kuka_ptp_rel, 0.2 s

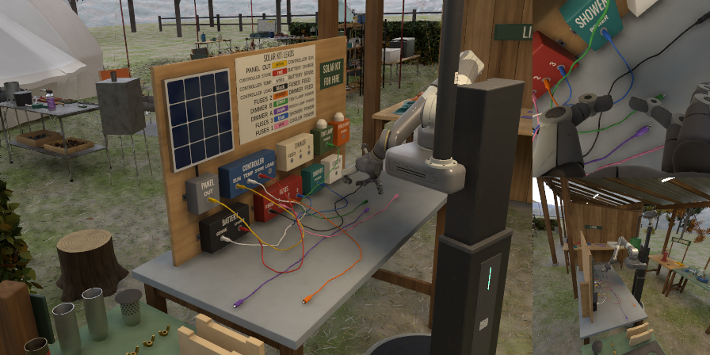R joints 69 71 49 141 29 -53 57, 514 -52 107, 63 7 -78, -28 -91 -31, 24, tips 0 -25 158, 30 122 159, 0 22 160, -30 124 157. Torso joints 898. Base. Camera -923 1365 851, 78 -53 -33, -57 -82 -4

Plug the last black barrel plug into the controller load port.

PTP_REL {A1 -2.85, A2 -6.98, A3 -1.10, A4 -4.77, A5 9.90, A6 8.54, A7 -2.51}
GRIP(23.7)
